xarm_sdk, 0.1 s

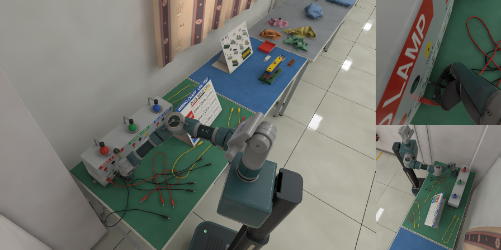R 663 -19 31, 55 36 -75, -28 -77 -58, 1, tips 18 35 106, 19 56 108, 7 45 62, -10 43 56, -22 42 51. Base. Camera 135 476 1249, 19 -62 -76, -94 -35 5
arm.set_servo_cartesian([663.5, -18.6, 31.5, -142.5, -18.7, -34.1])
arm.set_gripper_position(8)
arm.move_thumb(17.9, 34.7, 105.8)
arm.move_index(18.7, 56.2, 107.6)
arm.move_middle(6.7, 45.0, 62.4)
arm.move_ring(-10.0, 42.6, 55.9)
arm.move_little(-21.7, 41.5, 50.8)
base.move(0.0, 0.0, 0.0)

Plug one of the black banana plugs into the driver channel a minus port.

arm.set_servo_cartesian([672.9, -22.6, 32.0, -142.6, -19.1, -33.6])
arm.set_gripper_position(0)
arm.move_thumb(19.9, 43.7, 101.3)
arm.move_index(20.7, 47.2, 102.1)
arm.move_middle(6.7, 45.0, 63.4)
arm.move_ring(-10.5, 42.2, 56.3)
arm.move_little(-21.0, 40.6, 51.7)
base.move(0.1, -0.1, 0.0)
